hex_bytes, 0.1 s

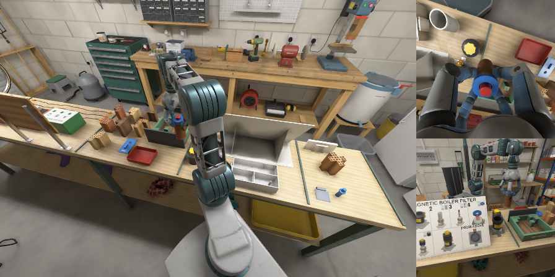R -142 471 592, 0 100 1, -73 0 68, 47, tips 0 -33 157, 33 0 157, 0 33 157, -34 0 157. Base. Camera 712, 0 71 71, 100 0 0

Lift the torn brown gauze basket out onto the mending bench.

91A84780B8017FD760CC8800800800800800800800800800800800800800800800
